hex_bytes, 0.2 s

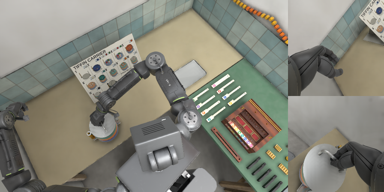R -239 1050 259, 4 100 0, -78 3 -63, 0, tips 14 33 104, 21 43 106, 4 39 103, -10 39 102, -22 45 90. L -569 896 274, 1 100 0, 34 0 -94, 24, tips 13 -21 104, 17 -57 105, 4 -58 105, -10 -58 102, -23 -60 92. Base. Camera 2026, 0 93 37, 100 0 0

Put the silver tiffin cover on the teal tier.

800800800800800800FE48037E480280A81C80180082380C8018247FF800818803800800800800800800B2B800800800800800800800800800800800800800800800800800800
